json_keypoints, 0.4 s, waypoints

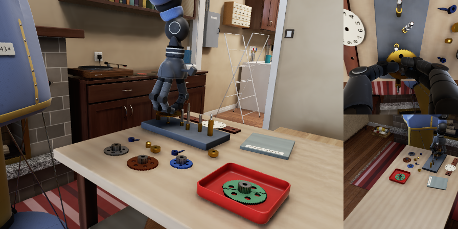R 706 3 65, -3 -5 -100, -54 -84 6, 8, tips 0 -15 158, 15 9 161, -15 20 160. Camera 845 -823 278, -15 95 -26, 98 17 4
{"arm": {"points": [710.2, 8.3, 184.9, 713.8, 14.5, 64.3, 698.9, -8.8, 65.9], "thumb": [0.0, -15.4, 158.0], "index": [15.2, 9.1, 160.5], "middle": [-15.2, 20.4, 159.8]}}

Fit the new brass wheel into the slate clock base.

{"arm": {"points": [710.5, 8.3, 161.3, 712.2, 11.3, 41.0, 701.4, -5.5, 42.1], "thumb": [0.0, -8.1, 154.2], "index": [15.2, 8.0, 160.0], "middle": [-15.2, 7.8, 153.4]}}
